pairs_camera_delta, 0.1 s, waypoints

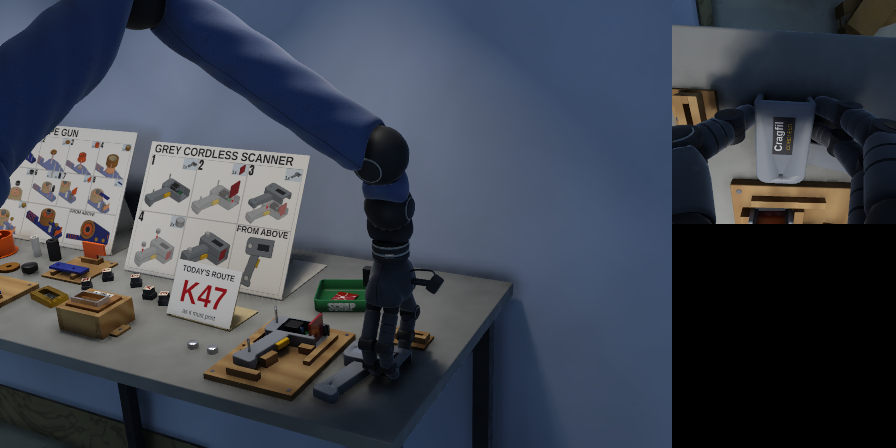R 97 220 1341, 5 94 34, -48 32 -81, 55, tips 0 -39 177, 15 39 178, -15 39 178. Camera 1520, -5 -94 -34

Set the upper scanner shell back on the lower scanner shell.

position x=+0 y=-5 z=-1 rotation rx=+0.2 ry=-0.2 rz=-0.2 grip=-16 thumb thumb_x=+0 thumb_y=+19 thumb_z=-5 index index_x=+0 index_y=-15 index_z=-3 middle middle_x=+0 middle_y=-15 middle_z=-3
